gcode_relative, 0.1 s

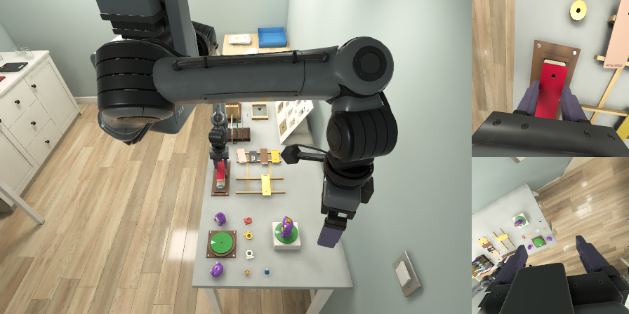R 541 -374 659, 0 0 -100, 0 -100 0, 94. L 78 205 55, 0 1 -100, 97 26 0, 41. Base. Camera 468 -675 1109, -23 66 -72, 96 28 -5

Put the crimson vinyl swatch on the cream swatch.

T2 G91 G1 X0.2 Y0.1 Z-2.1 A0.0 B0.0 C0.0 S37.5
